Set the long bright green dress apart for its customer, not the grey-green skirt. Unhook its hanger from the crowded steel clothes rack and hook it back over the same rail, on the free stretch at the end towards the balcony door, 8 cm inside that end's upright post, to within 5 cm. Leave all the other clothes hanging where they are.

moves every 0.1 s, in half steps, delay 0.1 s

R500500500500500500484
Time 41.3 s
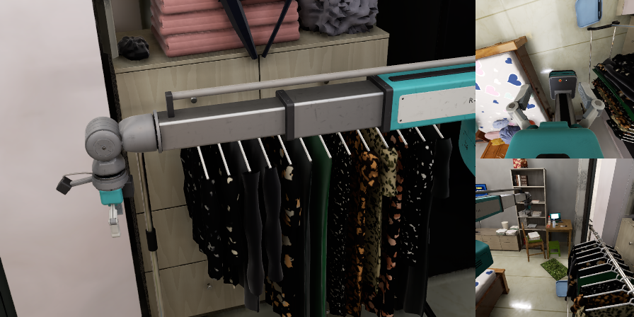C529 R433674501500600500490500599070e457626507

R504500504
R509500511500502500500
R521500526500506500500
R533500540500510500500
R547498557500516500500
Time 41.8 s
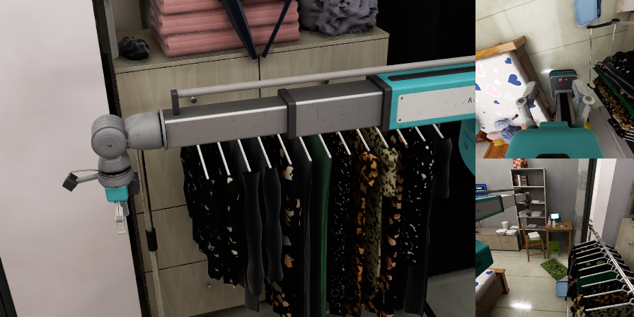C529 R436674505500600500493500600054e460626509

R559500572500520500500
R566500579500520500500
R568500581500520500500
R568500581500520500500
R568500581500520500500
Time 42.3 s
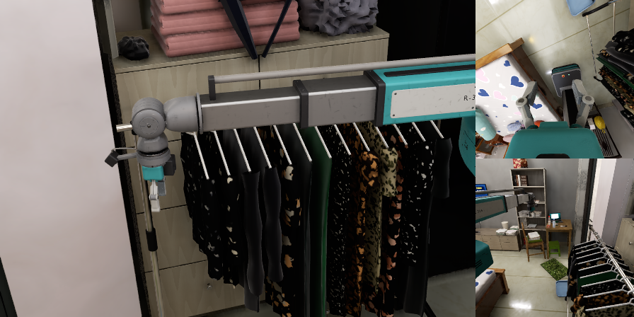C529 R453674525500600500511500599054e476626527

R568500581500520500500
R566500581502520500500
R566500581502522500500
R568500581500522498500
R568500581500520498500
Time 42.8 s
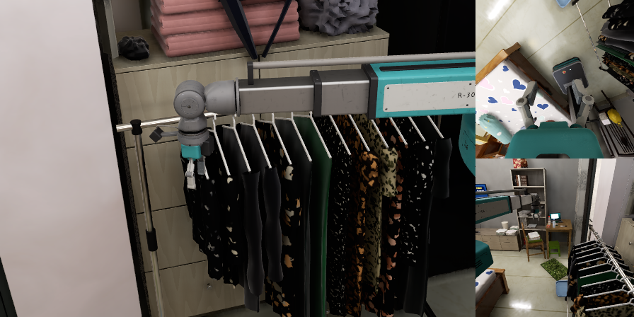C529 R472674547500600500531500595054e496626546

R566500581500520500500
R566500581502520500500
R568500581502520500500
R568500581500522500500
R566500581500522500500
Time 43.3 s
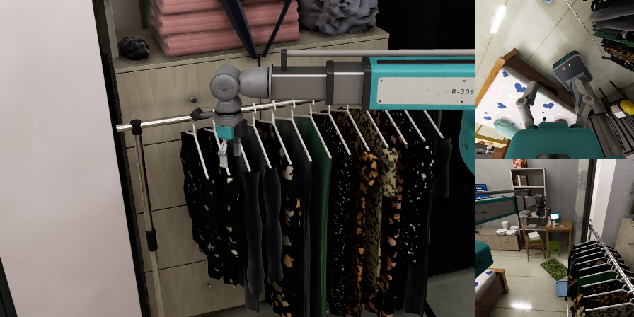C529 R491674569500600500549500587054e514626565

R566500583502520500500
R566500581502520500500
R568500581500522500500
R568500581500520498500
R568500581502520498500
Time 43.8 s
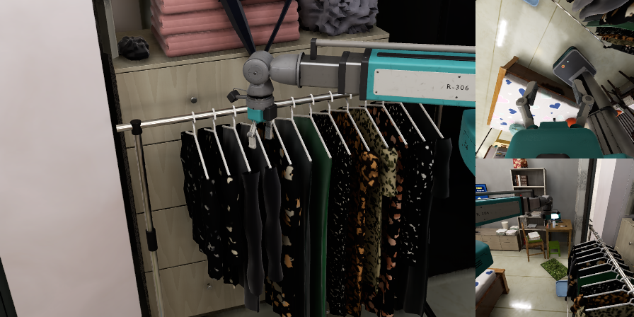C529 R510674592499600499566501575054e532626583

R566500581502520500500
R566500581502520500500
R566500581500520500500
R566500581500522500500
R566500581502522500500
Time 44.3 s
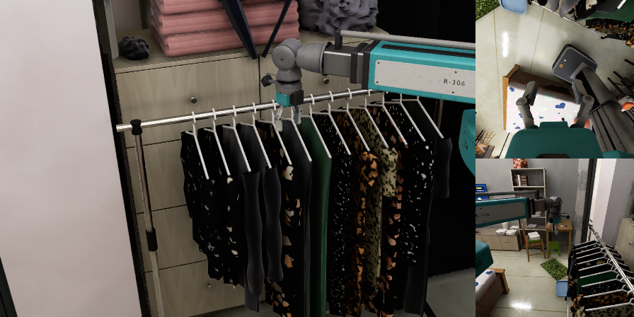C529 R529674614499600499579501561054e550626601

R566500583502520498500
R566500583502520498500
R566500583502520500500
R566500581500520500500
R566500581500520500500
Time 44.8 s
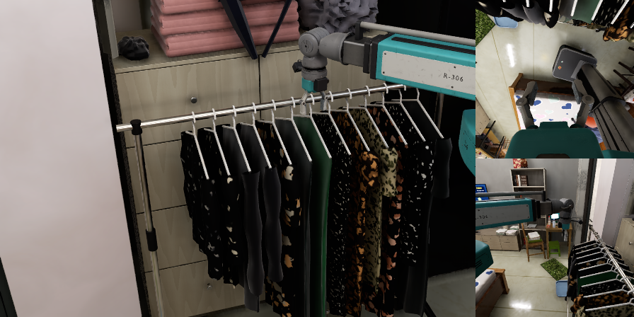C529 R548674636499600500590501544054e566626619

R566500583502522498500
R559500574502518498500
R547500559502514500500
R533500542502510500500
R519500528500506498500
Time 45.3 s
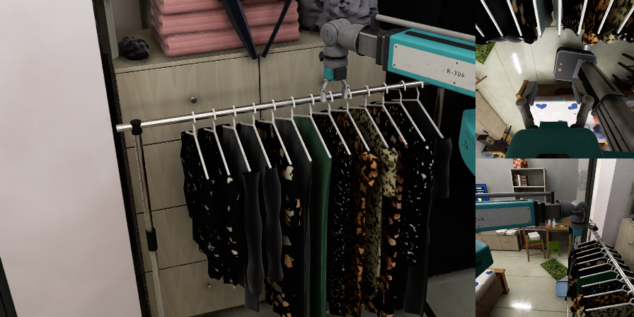C529 R564674656499600500596501528054e580626637

R510500515500504498500
hold
hold
hold
R498502500
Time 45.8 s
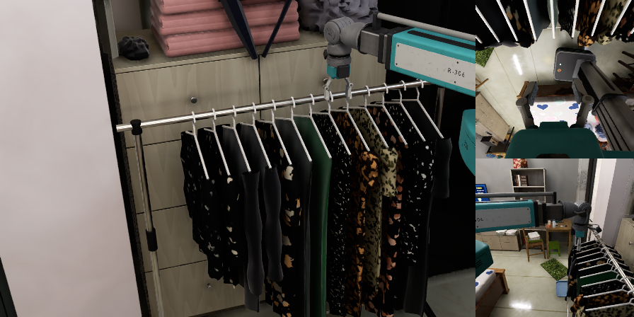C529 R566674658500600500597500526054e581626639

R500510500e500510500
R500520500e502522500
R500532500e502532500
R500542500e500540500
R500550500e500544500
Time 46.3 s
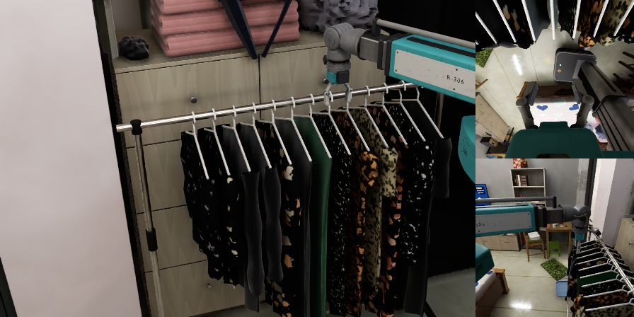C529 R566680658500600500597500526054e581630639

R500556500e500544500
R500556500e500544500
R500556500e500542500
R500556500e500544500
R500558500e500542500
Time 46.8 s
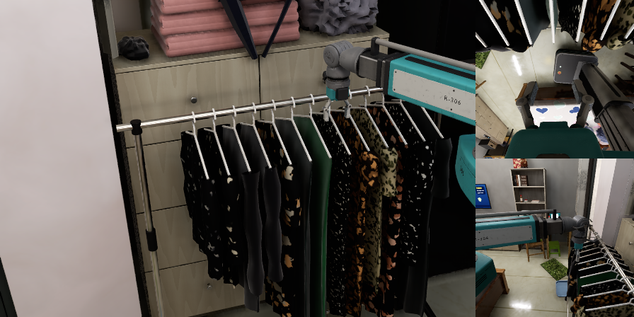C529 R566692658500600500597500526054e581642639

R500556500e500542500
R500556500e500542500
R500556500e500544500
R500556500e500544500
R500556500e500544500
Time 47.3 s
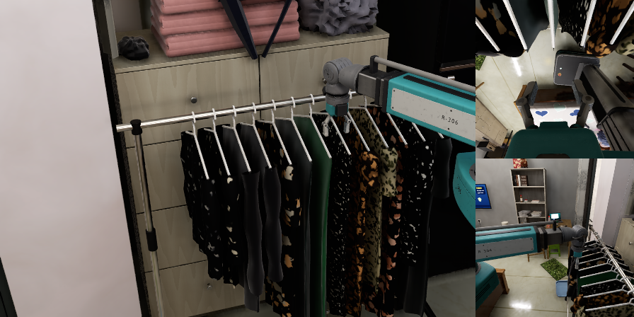C529 R566706658500600500597500526054e581657639

R500556500e500544500
R500556500e500544500
R500556500e500544500
R500556500e500542500
R500556500e500544500
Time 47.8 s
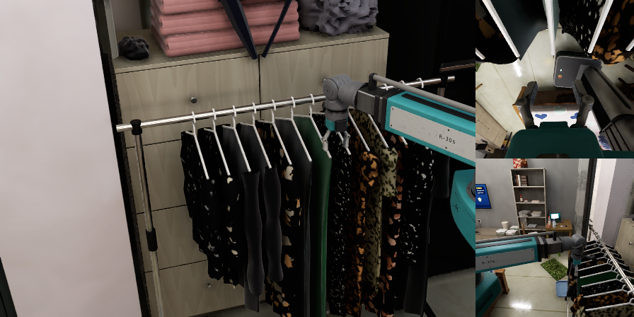C529 R566717658500600500597500526054e581667639

R500554500e500542500
R500550500e500544500
R500538500e500540500
R500524500e500524500
hold
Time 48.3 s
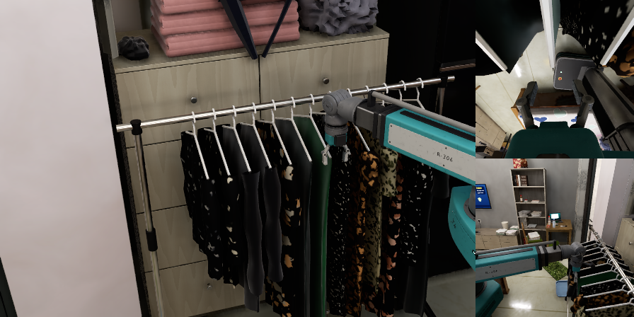C529 R566729658500600500597500526054e581679639

R500500500
hold
hold
R495500511502500502500
R491500523506500503500
R485500546513500505500
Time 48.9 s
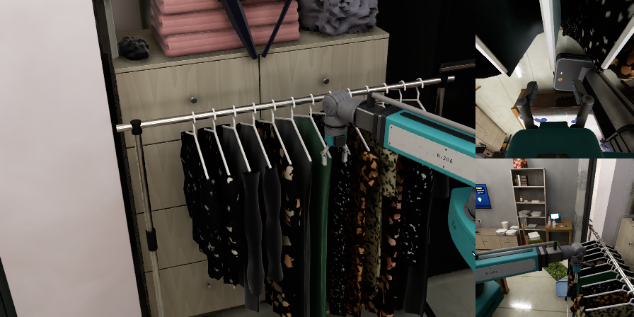C529 R565729660499600501597500526054e581680639

R480498569519500504500
R475496583523500505500
R474494588525500507500
R477492583523500507500
R481492575521500506500
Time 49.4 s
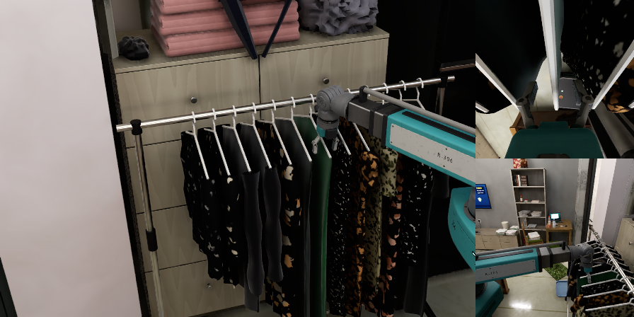C529 R559728680494598520597500526054e577680649

R486494554517500504500
R492496531510500503500
R495496513
hold
R500500500500500500460
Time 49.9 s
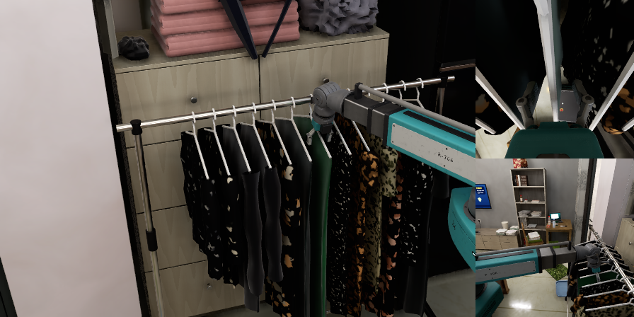C529 R557727690492595530597500526054e575680656

R500500500500500500460
R500500500500500500460
R500500498500500500460
R500500498500500500490
R500500498500500500490
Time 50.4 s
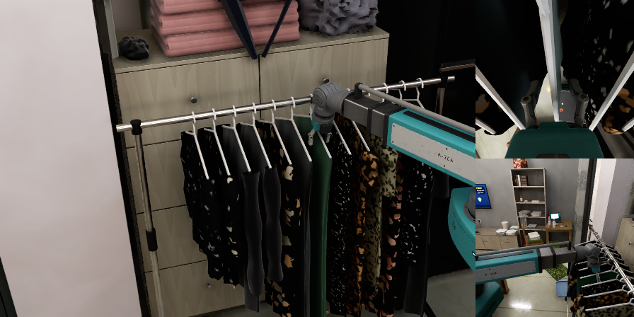C529 R557727690492595530597500526043e575681656

R500500500500500500490
R500500498500500500490
R500500498500500500490
hold
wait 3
R502496500
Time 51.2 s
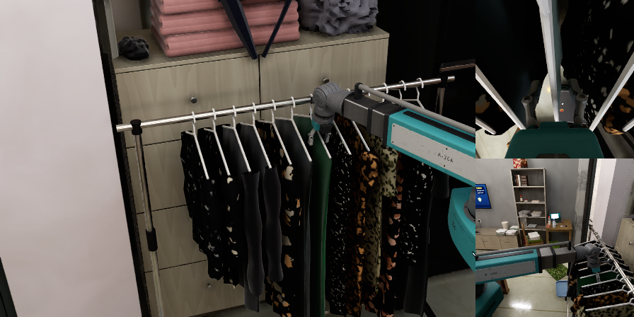C529 R556727690491595530597500526042e575681656

R502484500e500484500
R500472500e500472500
R500470498e500472498
R500480498e500482498
hold
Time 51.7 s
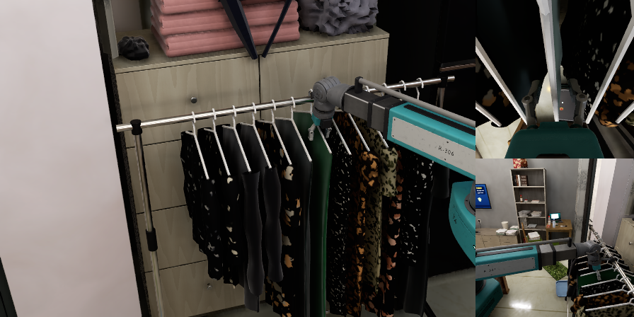C529 R557722690492595530597500526042e575676656

hold
R494500521
R490498539
R488498550504500500500
R489498544
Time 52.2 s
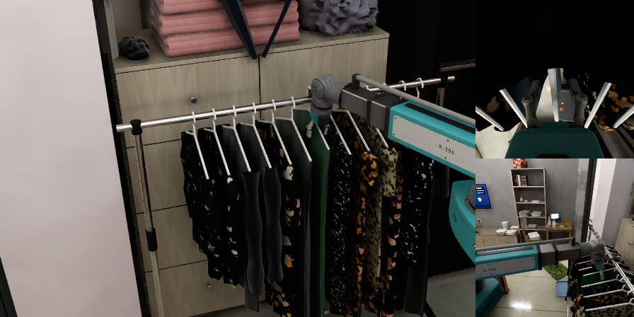C529 R555722696492595530596500526042e574675660

R495498525
R499498508
hold
hold
R500500500
R500508498e500510500
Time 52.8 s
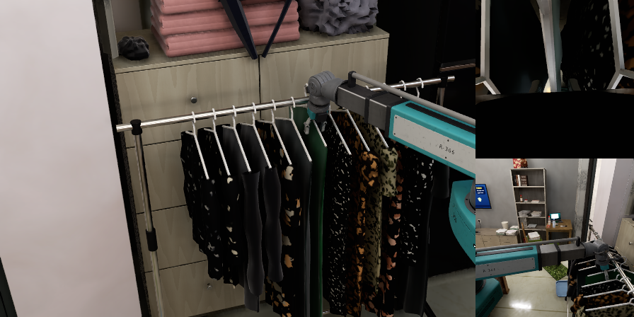C529 R554722701492595530597500526042e572675665

R500524498e500528498
R500542500e500538502
R500550500e500544504
R500552500e500544504
R500548500e500544500
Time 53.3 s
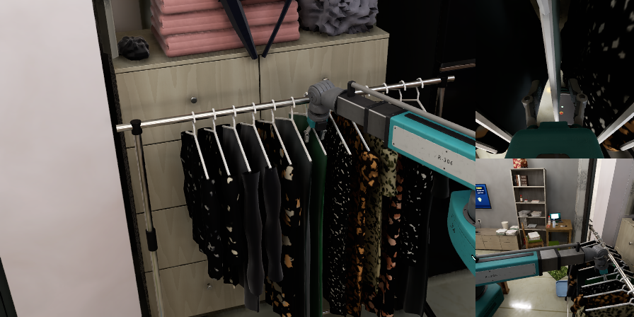C529 R554731701492595530597500526042e572683666

R500536500e502540496
R500518498e502522498
Re502506500
hold
hold
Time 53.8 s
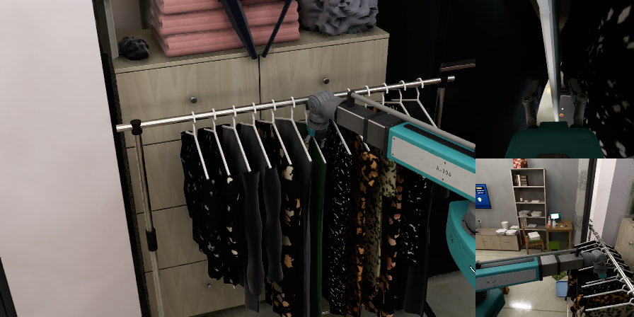C529 R554737700492595530597500526042e572690665

hold
R503500494
R506500483500502502500
R513498460
R521498437
R528498416500502500500
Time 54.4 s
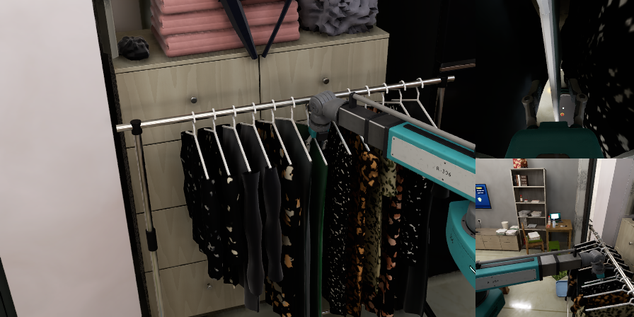C529 R556737695491595530597501525042e575690657

R531500404500504500500
R528500396500506500500
R524500397500508500500
R514500398500512500500
R503500401500514500500
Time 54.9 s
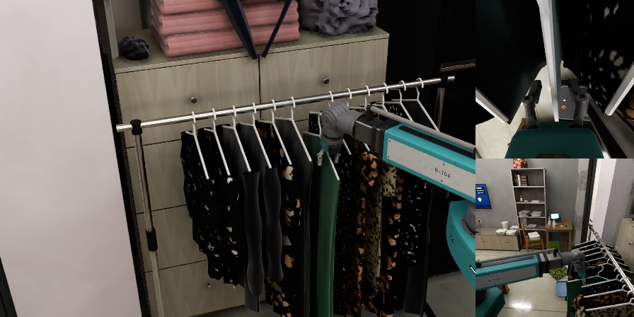C529 R562737670494595530598500521042e581690636

R486500413500516502500
R473500427500520502500
R464500436500522502500
R463500442500524500500
R465500442500524500500
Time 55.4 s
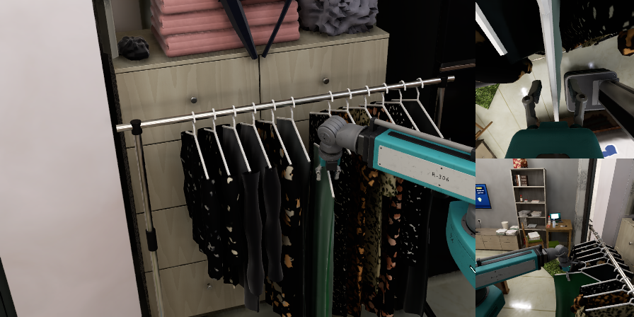C529 R558737647499595531600500503042e577690616

R467500439500524502500
R470500435500526502500
R472500433500528500500
R474500433500528500500
R474500431500526500500
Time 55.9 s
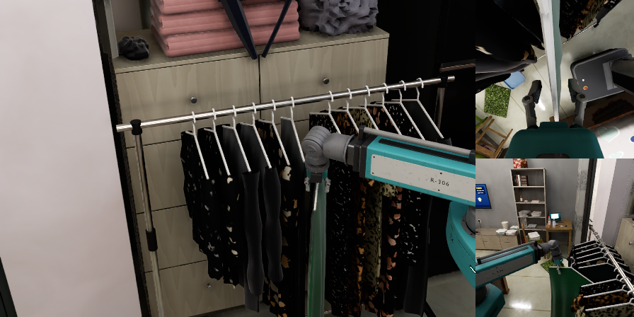C529 R549737630507595530597500477042e567690602

R474500431500520500500
R472500431500516500500
R472500431500512502500
R470500431500508502500
R468500431500504500500
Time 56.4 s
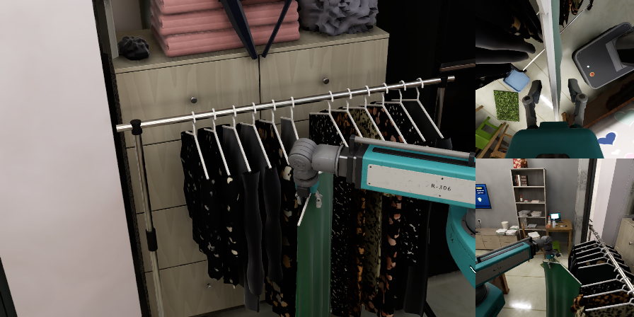C529 R541737611512595529591500459042e558690588

R466500431
R462500434500498500500
R458500434500494500500
R451500429500490500500
R443500424500488500500
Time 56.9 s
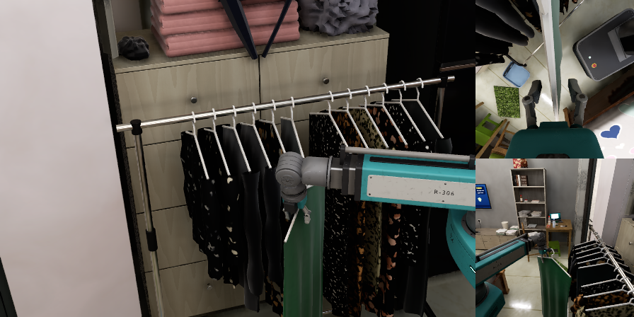C529 R531737592512595529591500459042e549690573

R433500423500484500500
R427500424500480500500
R421500427500476500500
R417500431500472500500
R412500438500468500500
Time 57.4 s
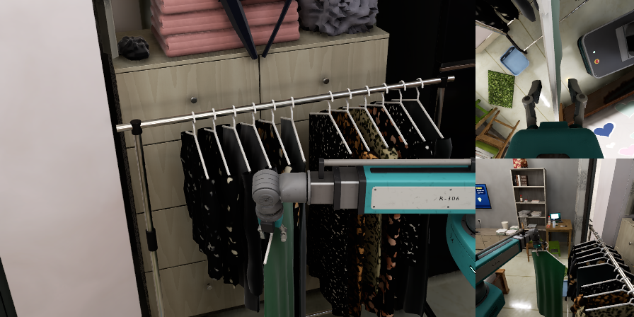C529 R512737571508595530597500475042e533690556

R409500446500468500500
R410500456500468502500
R411498464502466502500
R418498471502468500500
R427498478502472500500
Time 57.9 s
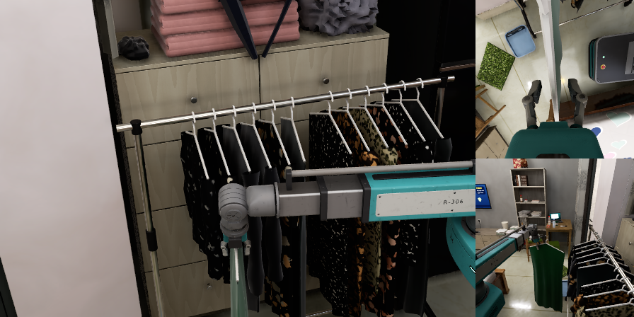C529 R487737557498595531600501506042e513690544

R440500487500476500500
R453498495500482502500
R476498499502490500500
hold
hold
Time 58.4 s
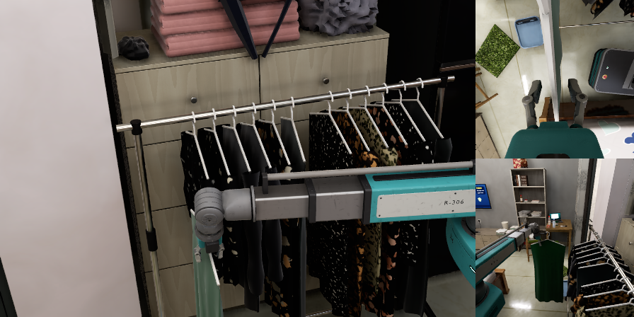C529 R472737554492595530597500525042e501690542

R500500500500500502500
hold
R499498506
R498498516
R490498533
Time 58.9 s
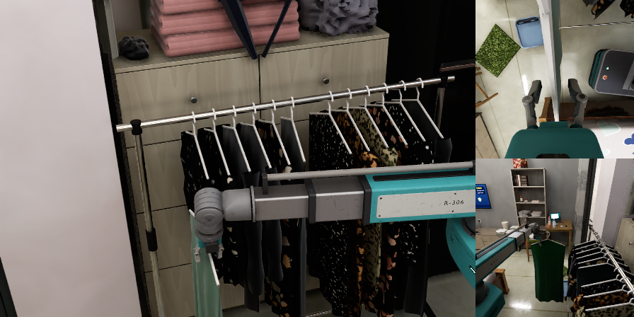C529 R472737555491595530597501526042e501691542

R480498555
R475498575
R468498592
R465496601
R466498603
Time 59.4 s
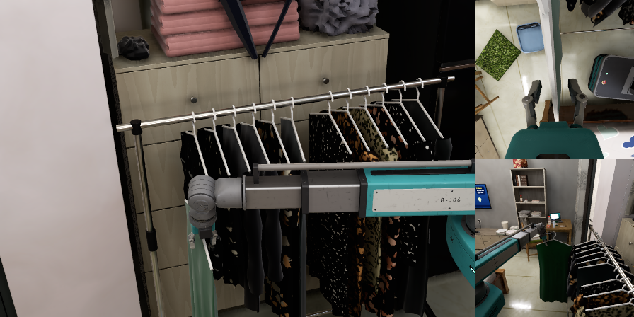C529 R467737572492595529597500526042e496691557

R468498602
R466498603
R464498603
R466498603
R468496602
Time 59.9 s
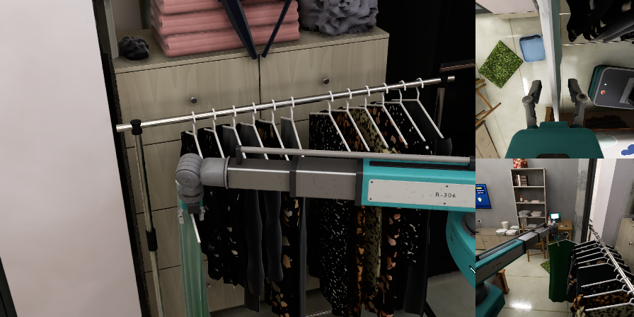C529 R457737600492595529597500526042e486691582

R468496602
R466498603
R466498603502500502500
R466498605
R466498603
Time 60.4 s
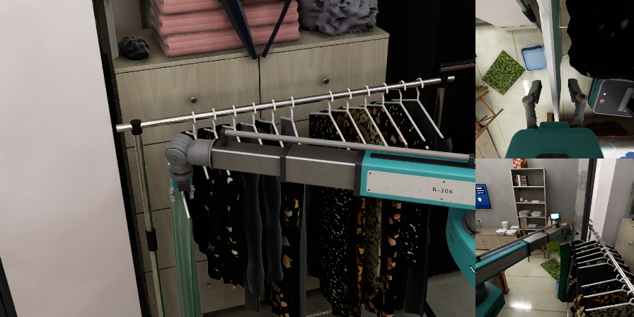C529 R448737629492595529597501526042e476690608

R466498603
R466498603
R469498596
R473498582
R481498559
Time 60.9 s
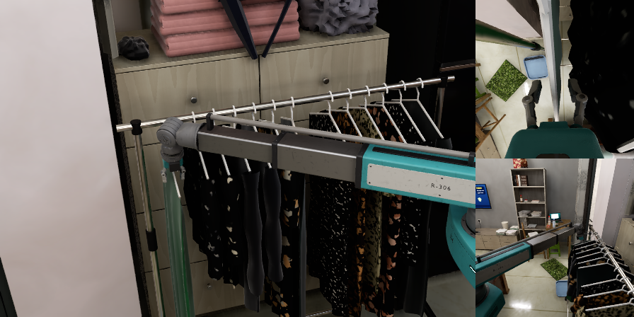C529 R439737658491595529597501526042e466690634

R488498538
R496498521
R499498508
hold
hold
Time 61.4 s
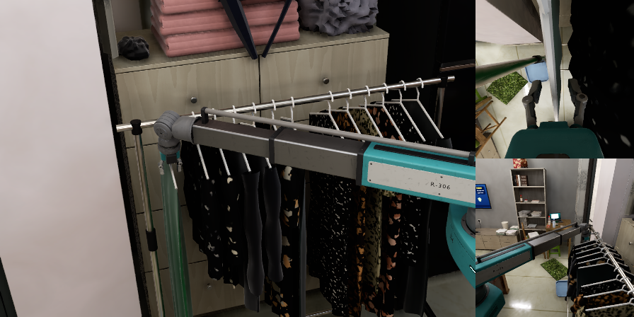C529 R436737668491595530597501526042e463690643

hold
R500494498
R500482498e500484498
R502464500e500468500
R502450500e502458498
R502446500e502454498
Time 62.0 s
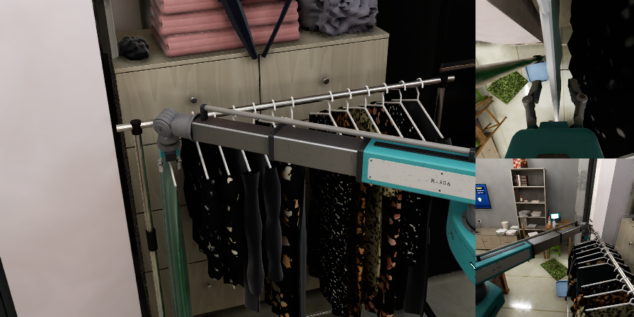C529 R436733667491595530597501526042e463687643

R500448500e500456498
R500456500e498458502
R500472500e498474502
hold
hold
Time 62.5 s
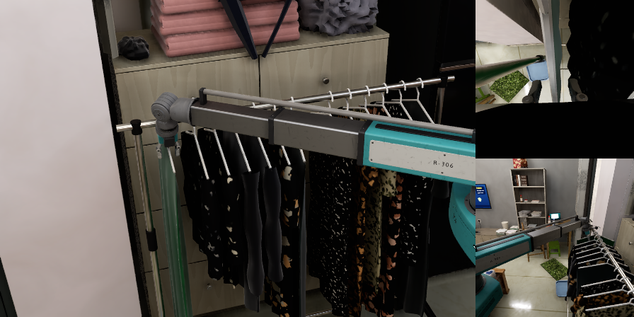C529 R436722667491595529597501526042e463675643

hold
hold
R508498479
R513498458
R516498448
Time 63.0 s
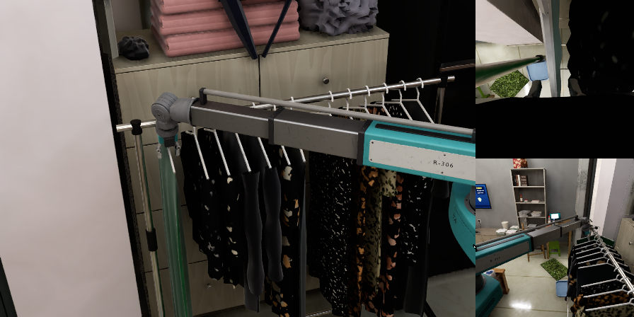C529 R436722666491595530597501526042e463676641

R517498456500498498500
R511498475
R503498490502500500500
hold
hold
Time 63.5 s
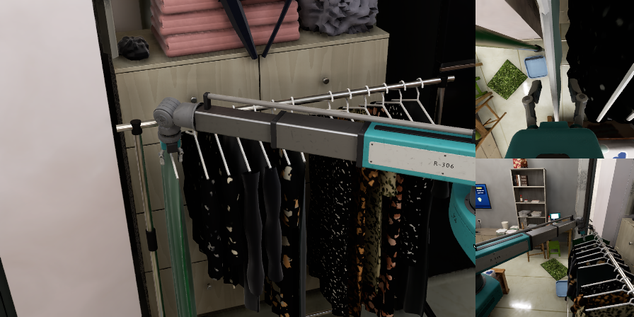C529 R439722657492595529596500526042e466675633

hold
R502508500e500510500
R500520500e500522500
R500524500e500528500
R500516500e500520500
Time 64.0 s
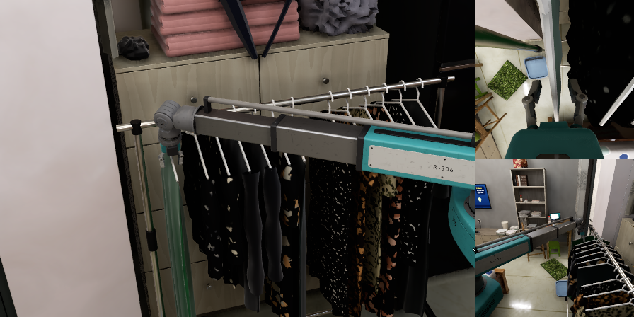C529 R439725657492595530596500526042e466678633

hold
R502498500
hold
hold
R500500500500500500528
hold
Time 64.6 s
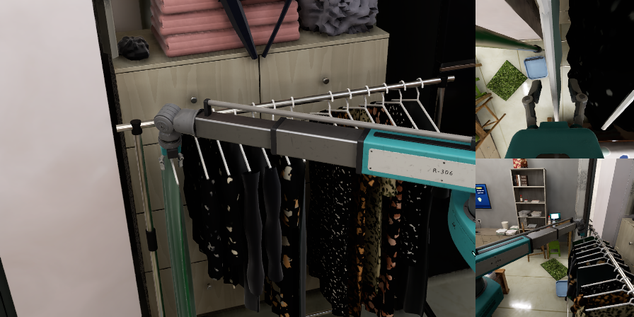C529 R439727657492595530596500526042e466680633

hold
hold
hold
hold
hold
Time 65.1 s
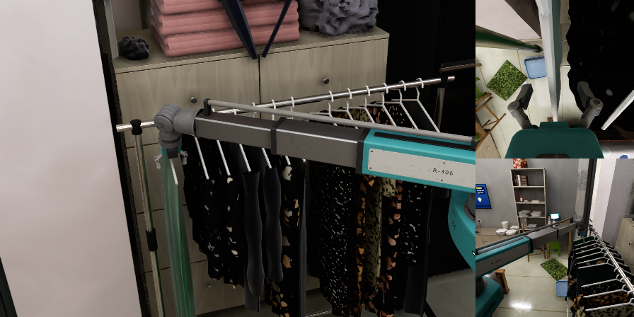C529 R439726657492595530596500526069e466680633

hold
R503500494
R506500483
R512500462
R517500440
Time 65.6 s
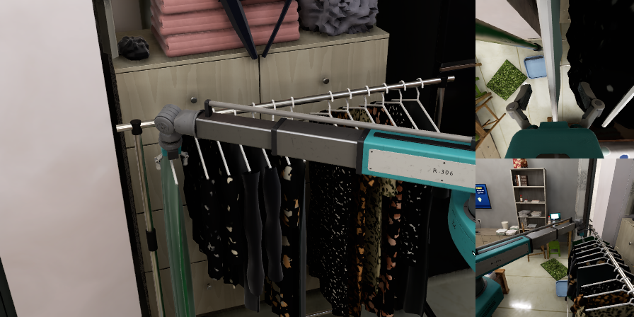C529 R440727654492595530596500526070e466680631

R523500419
R527500402
R530500396
R530500394
R529502400500502500500
